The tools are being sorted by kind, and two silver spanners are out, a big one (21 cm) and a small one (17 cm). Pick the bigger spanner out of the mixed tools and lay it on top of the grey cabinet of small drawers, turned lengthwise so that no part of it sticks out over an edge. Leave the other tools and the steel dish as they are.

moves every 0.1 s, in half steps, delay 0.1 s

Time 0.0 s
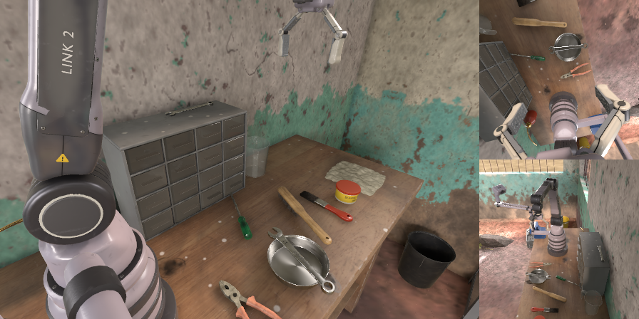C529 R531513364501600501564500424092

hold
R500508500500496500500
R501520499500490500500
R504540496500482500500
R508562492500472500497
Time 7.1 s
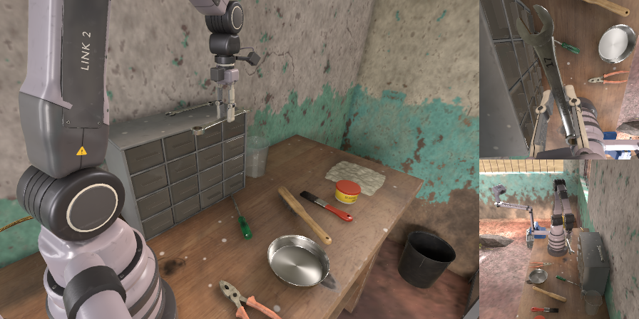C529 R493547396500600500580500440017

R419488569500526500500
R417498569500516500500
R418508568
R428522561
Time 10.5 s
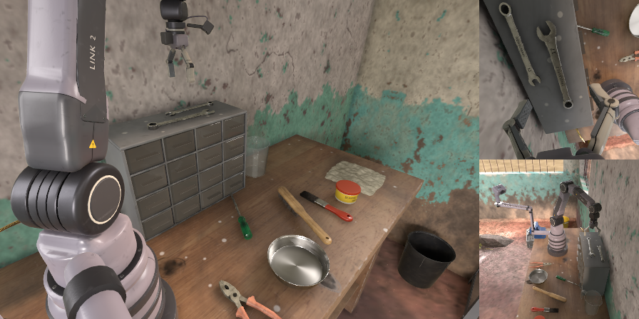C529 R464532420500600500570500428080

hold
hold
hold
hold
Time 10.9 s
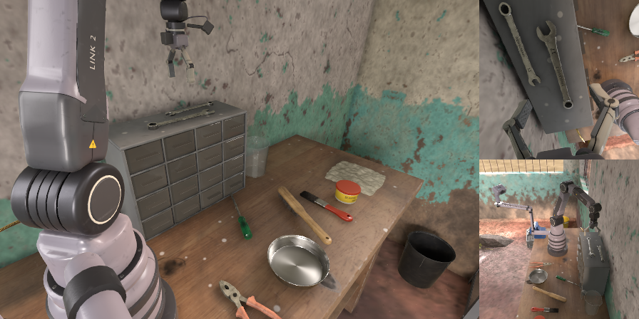C529 R464532420500600500570500428080

done
